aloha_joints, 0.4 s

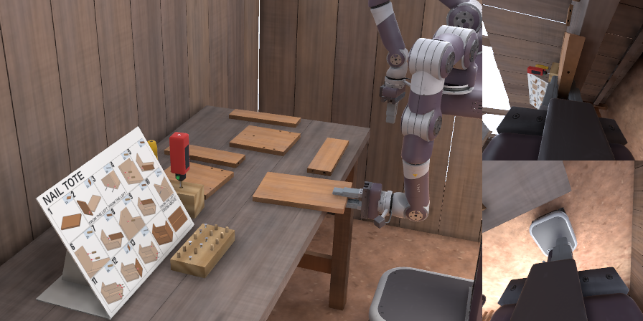R joints 1 44 34 125 0 -24 11, 259 -193 824, 1 0 -100, -21 -98 0, 0. L joints 75 88 74 35 -71 -96 -106, 316 331 769, 100 8 0, 0 0 -100, 20. Torso joints 772. Base. Camera -41 1997 1663, 33 -84 -42, -93 -36 0
[1.306, 1.539, 1.292, 0.608, -1.239, -1.671, -1.853, 0.22, 0.023, 0.766, 0.597, 2.190, 0.000, -0.420, 0.185, 0.00, 0.772, 0.000, 0.000, 0.000]

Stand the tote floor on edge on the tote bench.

[1.306, 1.555, 1.327, 0.527, -1.238, -1.661, -1.823, 0.00, 0.024, 0.780, 0.607, 2.172, 0.000, -0.426, 0.185, 0.00, 0.778, 0.000, 0.000, 0.000]
